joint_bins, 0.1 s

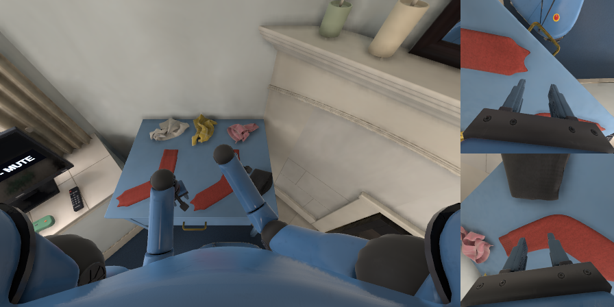R joints -34 14 98 -17 -105 -46, 492 -16 257, 24 -18 -95, -93 25 -28, 42. L joints 2 -13 126 0 -111 30, 351 223 237, 4 0 -100, -53 85 -2, 48. Torso joints 671. Base. Head 0 56. Camera 101 0 979, 56 0 -83, 0 -100 0

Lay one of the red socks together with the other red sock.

132 142 106 138 132 118 115 129 125 129 128 128 125 130 128 128 128 128 128 128
